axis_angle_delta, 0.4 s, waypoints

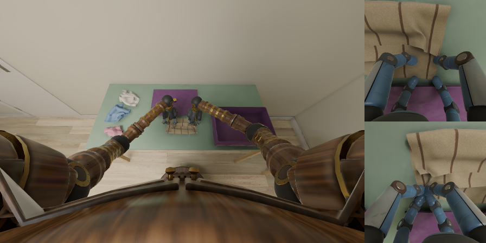R 615 -102 814, -1 0 -100, 71 70 0, 2, tips 0 -13 175, 9 -2 173, 0 9 173, -11 1 174. L 627 104 818, 0 0 -100, -70 71 0, 56, tips 0 38 178, 37 0 178, 0 -38 178, -37 0 178. Base. Head 0 62. Camera 99 -1 1787, 47 0 -88, 0 -100 0

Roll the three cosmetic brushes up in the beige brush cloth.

right position: 0.0 0.0 -0.1; rotation: 0.73 -0.68 0.10 0.1; gripper: 0.0; thumb: 0.0 1.2 -0.7; index: -1.6 0.1 -1.1; middle: 0.0 -1.6 -1.0; ring: 1.9 -0.1 -1.2
left position: -0.1 0.0 -0.7; gripper: 2.0; thumb: 0.0 -1.5 -0.6; index: -2.1 0.0 -0.8; middle: 0.0 2.1 -0.9; ring: 2.1 0.0 -0.9
base: 0.0 0.0 0.0
head: 0.1 0.0
